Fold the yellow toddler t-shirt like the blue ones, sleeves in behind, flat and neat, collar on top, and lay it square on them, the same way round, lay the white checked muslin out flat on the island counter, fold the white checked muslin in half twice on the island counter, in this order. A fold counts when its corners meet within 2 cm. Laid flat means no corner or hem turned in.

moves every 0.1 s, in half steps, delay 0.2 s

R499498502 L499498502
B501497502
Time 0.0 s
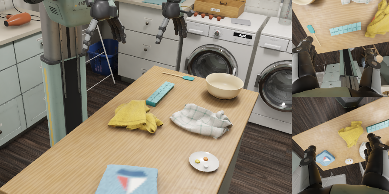C530 R470602509499600500568501574126t500425645i523574647m500574647r477574647e398518495 L532613569500600500432500427126t500576645i523426647m500426647r477426647e546520640

B503488507
R497500501 B505477513
B508466519
B511456524
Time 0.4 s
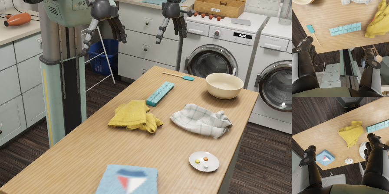C530 R471602507499600499566501575126t500425645i523574647m500574647r477574647e398518491 L531613568500600499433499426126t500576645i523426647m500426647r477426647e543520638

B514448529
B515443533
L499500502 B516440535
B517438536
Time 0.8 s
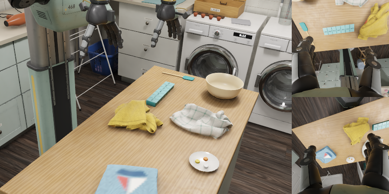C530 R469602490499600500560501580126t500425645i523574647m500574647r477574647e399518469 L524613556500600500440500420126t500576645i523426647m500426647r477426647e531520628

B517438536
B515443532
B513449529
B511456525
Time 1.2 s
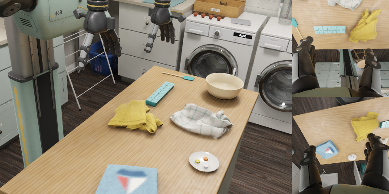C530 R470602471499600500551501586126t500425645i523574647m500574647r477574647e403518443 L518613543500600500449500414126t500576645i523426647m500426647r477426647e517520616

B509465521
B506475515
B503486508
hold
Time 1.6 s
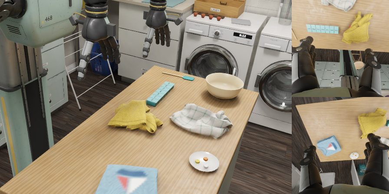C530 R472602460499600500545501589126t500425645i523574647m500574647r477574647e407518427 L515613534500600500454500411126t500576645i523426647m500426647r477426647e509520608

hold
hold
hold
hold
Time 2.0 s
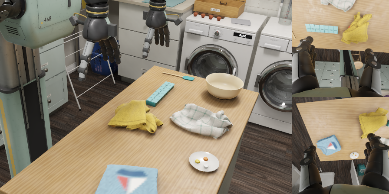C530 R472602460499600499544501590126t500425645i523574647m500574647r477574647e407518426 L515613535500600500455500411126t500576645i523426647m500426647r477426647e509520607

hold
R497508500e504508502 L497506500e500510497
R497520503e504524502 L497522503e500524497
R498536504e504538502 L498538504e503540497
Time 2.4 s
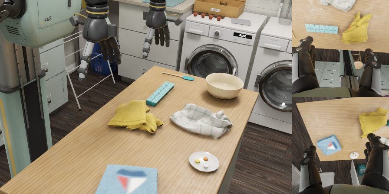C530 R472603459499600500545501590126t500425645i523574647m500574647r477574647e407519426 L515614534500600500455500411126t500576645i523426647m500426647r477426647e509521607

R498546504e506544500 L500546503e504546496
R499550501e506546497 L499550501e504546496
R497546500e504544499 L499546501e503546497
R497538500e503540500 L499538501e501542499
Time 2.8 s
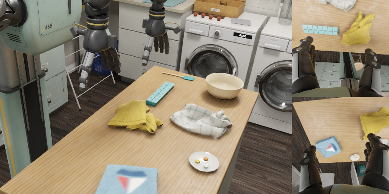C530 R472613460499600500545501590126t500425645i523574647m500574647r477574647e407528426 L515624534500600500455500411126t500576645i523426647m500426647r477426647e509530606

R497536503e504540502 L497536503e500540497
R497530503e503538503 L497530503e499538499
R497518503e501528504 L499518501e496528498
hold
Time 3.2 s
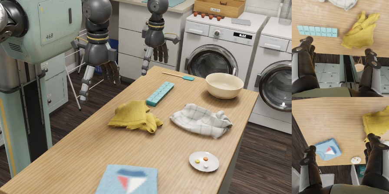C530 R472622460499600500545501590126t500425645i523574647m500574647r477574647e407537426 L515632534500600500455500411126t500576645i523426647m500426647r477426647e509539607

R499498501
hold
hold
hold
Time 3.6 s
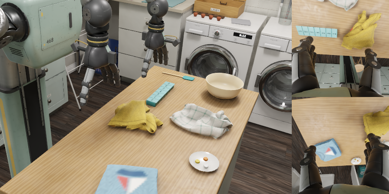C530 R472622460499600500545501590126t500425645i523574647m500574647r477574647e407538426 L515633534500600500455500411126t500576645i523426647m500426647r477426647e509540607

hold
R499498501500498500500
R497498500500496497500
R497496497502494496500
R499494496502492496500
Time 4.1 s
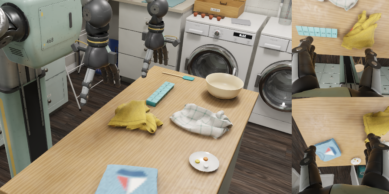C530 R472622460500600500543500590126t500425645i523574647m500574647r477574647e406538426 L515633534500600500455500411126t500576645i523426647m500426647r477426647e509540607

R497494494500490494500
R499492493502486493500
R499490493502484493500
R499490490500482492500
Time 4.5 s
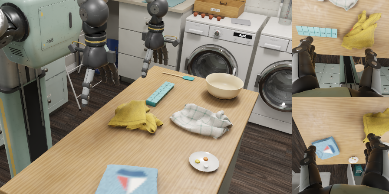C530 R473621458504600501536498593126t500425645i523574647m500574647r477574647e402539424 L515633534500600500455500411126t500576645i523426647m500426647r477426647e509540607

R499488490500480489500
R499486490500478486500e472518482
R499486487500476486500
R499486484499474484500
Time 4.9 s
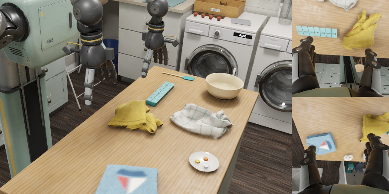C530 R473618456512599503521495598126t500425645i523574647m500574647r477574647e396541422 L515633534500600500455500411126t500576645i523426647m500426647r477426647e509540607

R499484484498470483500
R498482486496468481500
R498480486495468480500
R498480486494466479500
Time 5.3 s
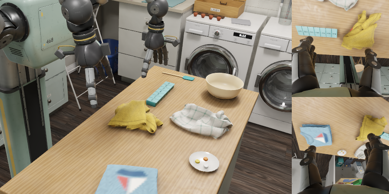C530 R474615452523597506498495600126t500425645i523574647m500574647r477574647e387545418 L515633534500600500455500411126t500576645i523426647m500426647r477426647e509540607

R499478484491464476500
R499476484489464474500
R498476486488464473500
R498474486484462471500
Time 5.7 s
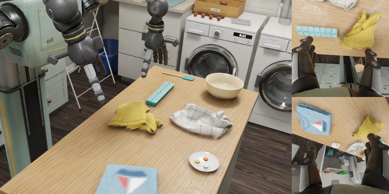C530 R474610448538592508470504595126t500425645i523574647m500574647r477574647e376551415 L515633534500600500455500411126t500576645i523426647m500426647r477426647e509540607

R496474487483462470500
R495472486478464468500
R495470486474462467500
R496468487473462465500
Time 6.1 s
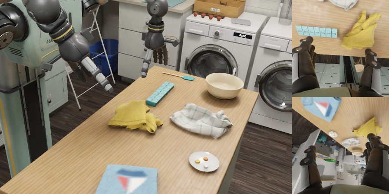C530 R474605444556582510448525581126t500425645i523574647m500574647r477574647e365561413 L515633534500600500455500411126t500576645i523426647m500426647r477426647e509540607

R495466489470464465500
R493466487466466464500
R492466488463470461500
R491466487463472461500
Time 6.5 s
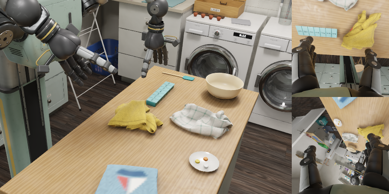C530 R473597441573568511439557555126t500425645i523574647m500574647r477574647e355576412 L515633534500600500455500411126t500576645i523426647m500426647r477426647e509540607

R489474480470478465500
R494494473489488474500e481586509
R504516475512496486500e500578506
R512528483526498495500e511566503
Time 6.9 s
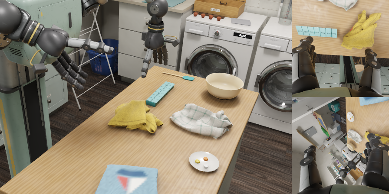C530 R472592436586550512449580533126t500425645i523574647m500574647r477574647e348595414 L515633534500600500455500411126t500576645i523426647m500426647r477426647e509540607

R517534495528496498500e521562502
R522536506530494500500e531562501
R531534518530490500500e541560500
R537532528527486499500e551556499
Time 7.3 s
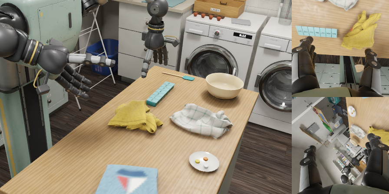C530 R476600434587544524450572547126t500425645i523574647m500574647r477574647e352610415 L515633534500600500455500411126t500576645i523426647m500426647r477426647e509540607

R543530540525484501500e558548498
R546528552523482501500e562544499
R549526564523478501500e572544501
R550522577520474501500e579534500
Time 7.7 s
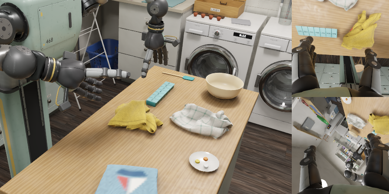C530 R485607442582537542444562555126t500425645i523574647m500574647r477574647e364621414 L515633534500600500455500411126t500576645i523426647m500426647r477426647e509540607

R551516584516474502500
R548514592513472505500
R546514602510470505500e593508503
R542512603506470503500e590500506
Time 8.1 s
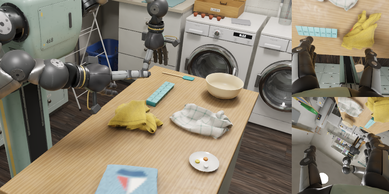C530 R497612460571532563432553550126t500425645i523574647m500574647r477574647e383627414 L515633534500600500455500411126t500576645i523426647m500426647r477426647e509540607

R538510610503468506500e595490507
R530512611498468507500e596480509
R523514610494470505500e592472510
R516518608490470507500e589466513
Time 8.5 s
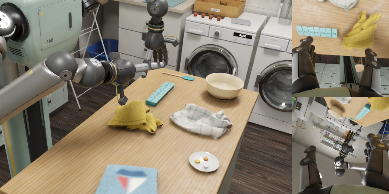C530 R505615484552533579419549533126t500425645i523574647m500574647r477574647e403625416 L515633534500600500455500411126t500576645i523426647m500426647r477426647e509540607

R510520601488472508500e586460515 L497498503
R505524596484472509500e584452520
R500530585480474508500e579448522
R496534575479474506500e571442523
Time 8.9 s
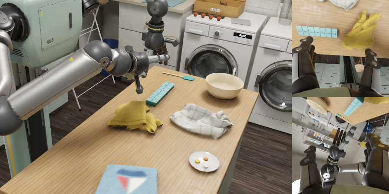C530 R508620506531542585412546510126t500425645i523574647m500574647r477574647e422617419 L515633534500600500455500411126t500576645i523426647m500426647r477426647e509540607

R494540566477476508500e567436525
R493542551474480508500e560434526
R493544539471484508500e554432529
R495544527470486506500e549432531
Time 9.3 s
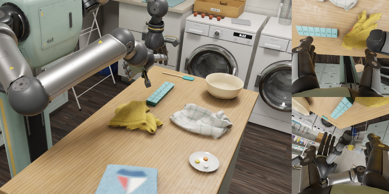C530 R507629521513558580409540486126t500425645i523574647m500574647r477574647e436603424 L515633535500600500455500411126t500576645i523426647m500426647r477426647e509540607

R495544513470486506500e547434533
R496544501469488505500e539432532
R497542491467492503500e531432536
R502538482467494503500e529438533
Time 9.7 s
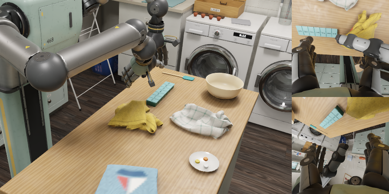C530 R506640524502575566410530468126t500425645i523574647m500574647r477574647e446589431 L515633535500600500455500411126t500576645i523426647m500426647r477426647e509540607

R504534472469494502500e523440533
R505528465472496502500e519440535
R507522461472498502500e516442534
R508518456470500500500e513446534
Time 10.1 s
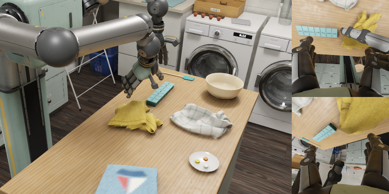C530 R508648517497588547411519458126t500425645i523574647m500574647r477574647e451575438 L515633535500600500455500411126t500576645i523426647m500426647r477426647e509540607

R510514452472500499500e510450534
R510508449475500499500e507452534
R509502454476500498500e506456533
R510498455476500498500e505460531
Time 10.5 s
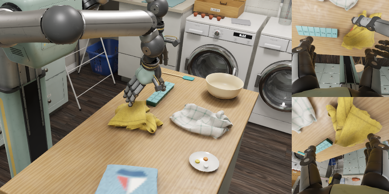C530 R510652506496596528411510455126t500425645i523574647m500574647r477574647e452564445 L515633535500600500455500411126t500576645i523426647m500426647r477426647e509540607

R510496458479498498500e505468528
R508496462480498497500e503472527
R510492466483496497500e503472527
R508492471484496498500e502478523
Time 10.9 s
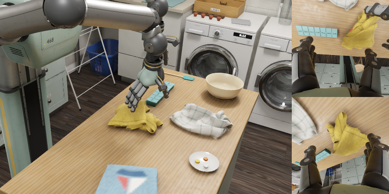C530 R513651497498599513412504453126t500425645i523574647m500574647r477574647e453556450 L515633535500600500455500411126t500576645i523426647m500426647r477426647e509540607

R505492476486498497500e504482521
R503492480489498497500e501484518
R502492484493498498500
R499496490496498498500
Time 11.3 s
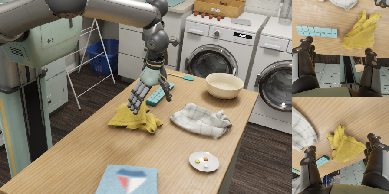C530 R515650491499600503413501451126t500425645i523574647m500574647r477574647e453551455 L515633535500600500455500411126t500576645i523426647m500426647r477426647e509540607

R499496496496498498500
R499498499
hold
hold
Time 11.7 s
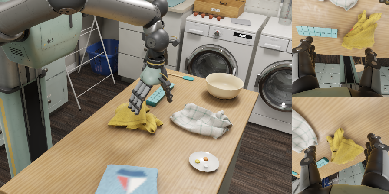C530 R515649489500600500414500449126t500425645i523574647m500574647r477574647e453550456 L515633535500600500455500411126t500576645i523426647m500426647r477426647e509540607

hold
hold
hold
R494498500
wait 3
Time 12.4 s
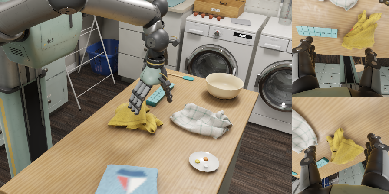C530 R515649489500600500414500449126t500425645i523574647m500574647r477574647e453550456 L515633535500600500455500411126t500576645i523426647m500426647r477426647e509540607

Rt500501500
Rt500508503i500496501m500496501r500496501
Rt500501500i500499500m500499500r500499500
Rt500506502i500497501m500497501r500497501
Rt500516504i500492503m500492503r500492503
Rt500500499i500499500m500499500r500499500
R499498499t500506502i500496501m500496501r500496501
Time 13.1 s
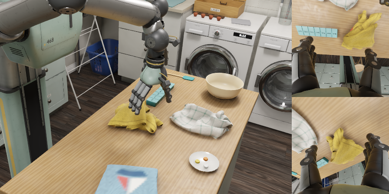C530 R515649489500600500414500449124t500430647i523571647m500571647r477571648e453550456 L515633535500600500455500411126t500576645i523426647m500426647r477426647e509540607

R499500499t500492497i500504498m500504498r500504498
R500502500t500497497i500500498m500500498r500500498
R500502500t500498497i500499498m500499498r500499498
R499502499t500501498i500497499m500497499r500497499
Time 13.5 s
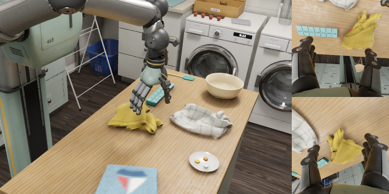C530 R515649489500600500414500449119t500433647i523569648m500569648r477569648e453550456 L515633535500600500455500411126t500576645i523426647m500426647r477426647e509540607

R499504499t500503499i500496500m500496500r500496500
R499506499t500509502i500495501m500495501r500495501
R499506501t500499500i500499500m500499500r500499500
R499506501t500501500i500497500m500497500r500497500
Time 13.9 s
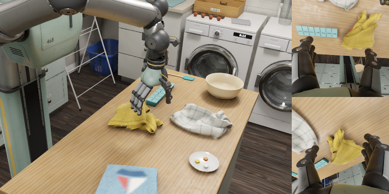C530 R515651489500600500414500449113t500434645i523565647m500565647r477565647e453551456 L515633535500600500455500411126t500576645i523426647m500426647r477426647e509540607

R499506499t500501499i500497500m500497500r500497500
R499506499t500504499i500496499m500496499r500496499
R499506499i500496500m500496500r500496500
R497508500t500505500i500496500m500496500r500496500
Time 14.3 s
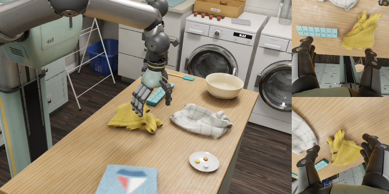C530 R516652489500600500414500449107t500437645i523561647m500561647r477561647e454552456 L515633535500600500455500411126t500576645i523426647m500426647r477426647e509540607

R497510500t500503500i500495500m500495500r500495500
R499510499t500505500
R499510499t500508500i500495500m500495500r500495500
R497510500t500509500i500495500m500495500r500495500
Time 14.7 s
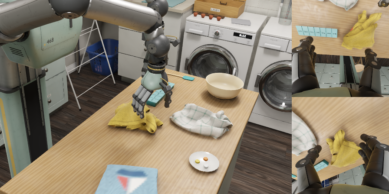C530 R516654489500600500414500449097t500441645i523555647m500555647r477555647e455554456 L515633535500600500455500411126t500576645i523426647m500426647r477426647e509540607

R499510501i500495500m500495500r500495500
R499510501t500507500i500495500m500495500r500495500
R497510500t500502500i500495500m500495500r500495500
R499512499t500502500i500495500m500495500r500495500
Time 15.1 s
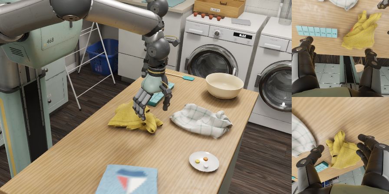C530 R516657489500600500414500449083t500449645i523550647m500550647r477550647e456555456 L515633535500600500455500411126t500576645i523426647m500426647r477426647e509540607

R499512499i500495500m500495500r500495500
R497512500t500505500i500495500m500495500r500495500
R497512500t500503500i500495500m500495500r500495500
R497512500t500506500i500495500m500495500r500495500
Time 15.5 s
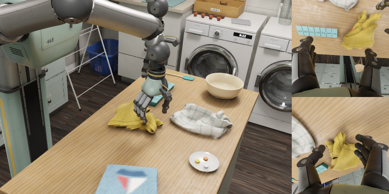C530 R516660489500600500414500449075t500451645i523544647m500544647r477544647e456557456 L515633535500600500455500411126t500576645i523426647m500426647r477426647e509540607

R499514499t500508500i500495500m500495500r500495500
R499514499t500510500i500495500m500495500r500495500
R497514500t500504500i500495500m500495500r500495500
R497514500t500505500
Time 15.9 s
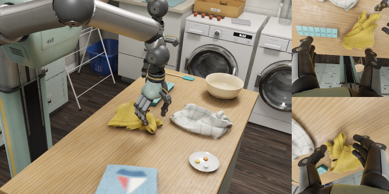C530 R516663489500600500414500449063t500458645i523538647m500538647r477538647e457559456 L515633535500600500455500411126t500576645i523426647m500426647r477426647e509540607

R497516500t500508499i500496500m500496500r500496500
R497520500t500501500i500499500m500499500r500499500
R497522500t500501500
R497524500t500499500
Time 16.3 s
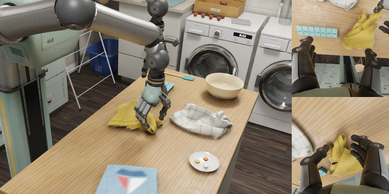C530 R516667489500600500414500449051t500465645i523534647m500534647r477534647e458561456 L515633535500600500455500411126t500576645i523426647m500426647r477426647e509540607

R499524499
R497520500
hold
hold
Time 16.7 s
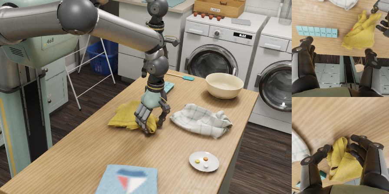C530 R516673489500600500414500449052t500465645i523534647m500534647r477534647e459565456 L515633535500600500455500411126t500576645i523426647m500426647r477426647e509540607

hold
hold
hold
R499502499t500502500i500498500m500498500r500498500
R500506497t500506499i500497500m500497500r500497500
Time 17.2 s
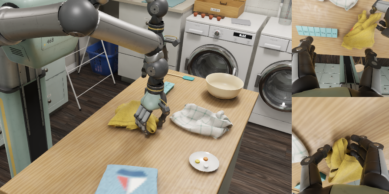C530 R516673489500600500414500449052t500465645i523534647m500534647r477534647e459565456 L515633535500600500455500411126t500576645i523426647m500426647r477426647e509540607

R500506497t500501500i500499500m500499500r500499500
R499504499t500502500i500499500m500499500r500499500
Rt500513497i500492499m500492499r500492499
Rt500501500i500498500m500498500r500498500
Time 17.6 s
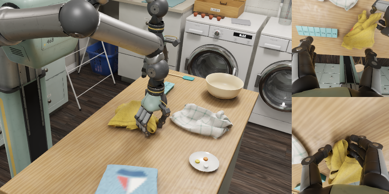C530 R517675489500600500414500449047t500467645i523532647m500532647r477532647e460566456 L515633535500600500455500411126t500576645i523426647m500426647r477426647e509540607

Rt500505500i500497500m500497500r500497500
Rt500511498i500493499m500493499r500493499
Rt500520494i500489498m500489498r500489498
Rt500527489i500484496m500484496r500484496
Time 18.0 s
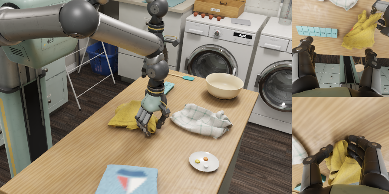C530 R517675489500600500414500449034t500475644i523527646m500527646r477527646e460566456 L515633535500600500455500411126t500576645i523426647m500426647r477426647e509540607

Rt500519493
Rt500507498i500493499m500493499r500493499
Rt500499503i500498501r500498501
Rt500494504i500502502m500499501r500501502
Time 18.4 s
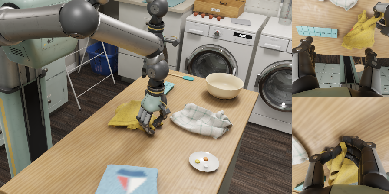C530 R517675489500600500414500449001t500496637i523512643m500514644r477512643e460566456 L515633535500600500455500411126t500576645i523426647m500426647r477426647e509540607

Rt500488505i500506502m500503501r500505502
Rt500485505i500508502m500506502r500508502
Rt500487505m500506502
Rt500492503
Rt500498502i500500501m500499501r500499501
